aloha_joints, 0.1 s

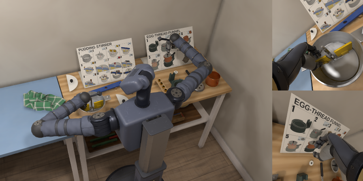R joints 98 71 -91 82 67 -69 44, 601 -530 203, 0 0 -100, 87 -50 0, 17, tips 15 30 124, 24 62 125, 6 63 125, -10 40 66, -22 39 60. L joints 63 62 -77 135 37 -77 74, 456 198 78, 4 -2 -100, -100 3 -4, 18, tips 16 -30 125, 24 -63 126, 6 -63 126, -10 -41 65, -21 -39 59. Torso joints 704. Base. Camera -761 517 1520, 60 -35 -72, -45 -89 6
[1.105, 1.085, -1.350, 2.348, 0.638, -1.336, 1.294, 0.18, 0.016, -0.030, 0.125, 0.024, -0.063, 0.126, 0.006, -0.063, 0.126, -0.010, -0.041, 0.065, -0.021, -0.039, 0.059, 1.704, 1.239, -1.584, 1.429, 1.161, -1.201, 0.773, 0.18, 0.015, 0.030, 0.124, 0.024, 0.062, 0.125, 0.006, 0.063, 0.125, -0.010, 0.040, 0.066, -0.022, 0.039, 0.060, 0.704, 0.000, 0.000, 0.000]

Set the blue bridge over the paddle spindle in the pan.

[1.221, 1.092, -1.331, 2.374, 0.766, -1.392, 1.277, 0.18, 0.016, -0.031, 0.125, 0.024, -0.063, 0.126, 0.007, -0.063, 0.126, -0.010, -0.040, 0.066, -0.021, -0.040, 0.059, 1.706, 1.239, -1.583, 1.428, 1.162, -1.203, 0.772, 0.19, 0.015, 0.030, 0.124, 0.024, 0.062, 0.125, 0.006, 0.063, 0.125, -0.010, 0.040, 0.066, -0.021, 0.039, 0.060, 0.702, 0.000, 0.000, 0.000]
